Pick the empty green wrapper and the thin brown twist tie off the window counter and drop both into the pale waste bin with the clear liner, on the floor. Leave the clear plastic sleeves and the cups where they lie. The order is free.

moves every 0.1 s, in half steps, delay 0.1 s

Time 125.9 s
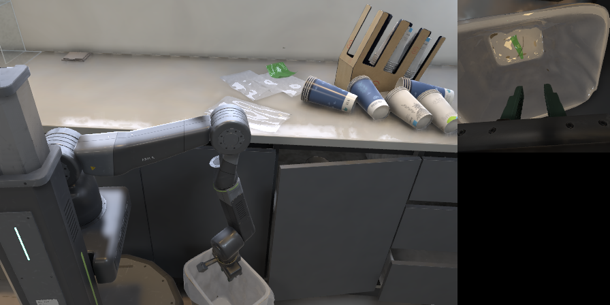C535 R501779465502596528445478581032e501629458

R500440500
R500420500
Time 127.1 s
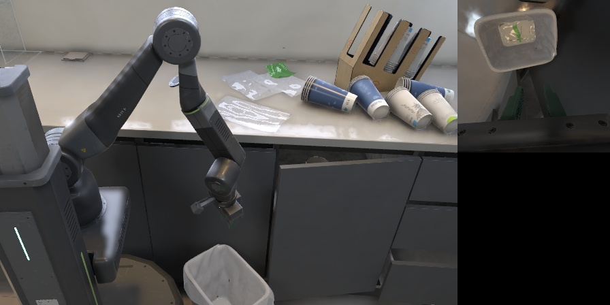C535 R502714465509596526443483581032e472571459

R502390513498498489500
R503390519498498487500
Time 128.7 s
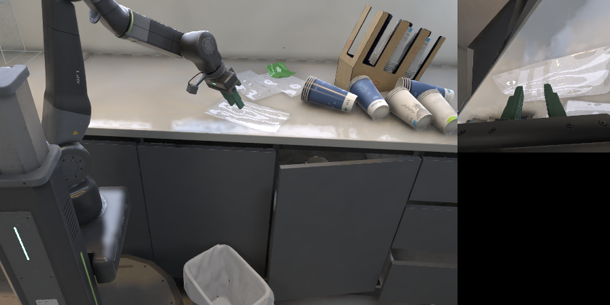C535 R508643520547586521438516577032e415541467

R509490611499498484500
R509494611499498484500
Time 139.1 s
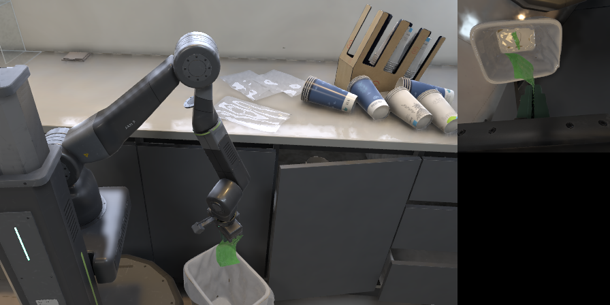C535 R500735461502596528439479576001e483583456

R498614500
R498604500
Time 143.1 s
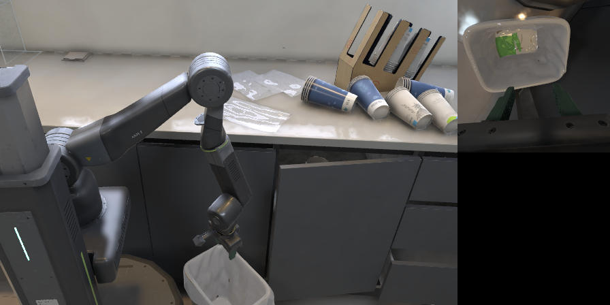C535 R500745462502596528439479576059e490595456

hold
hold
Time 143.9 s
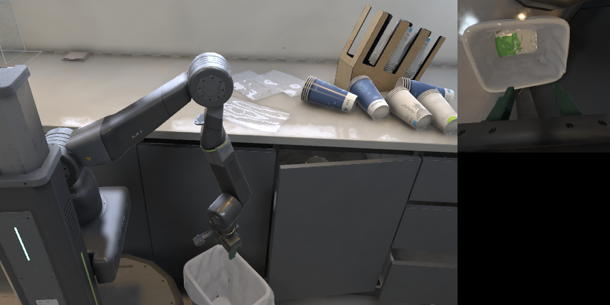C535 R500744462502596528439479576059e490595456

hold
hold
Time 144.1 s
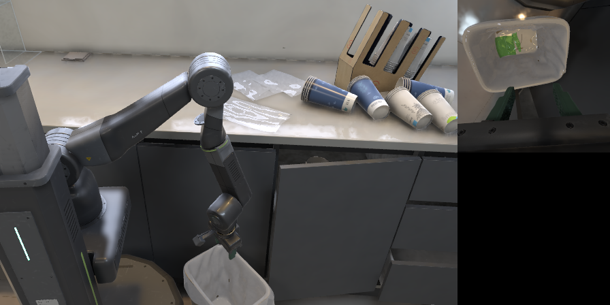C535 R500744462502596528439479576059e490595456

hold
hold
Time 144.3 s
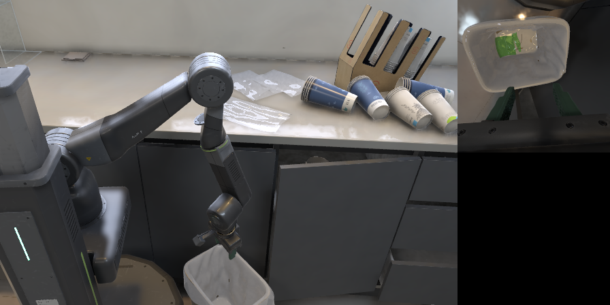C535 R500744462502596528439479576059e490595456

hold
hold
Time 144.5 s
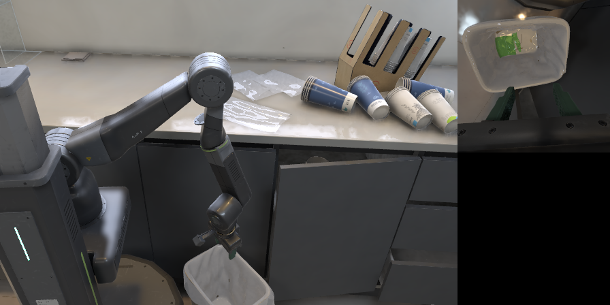C535 R500744462502596528439479576059e490595456

done
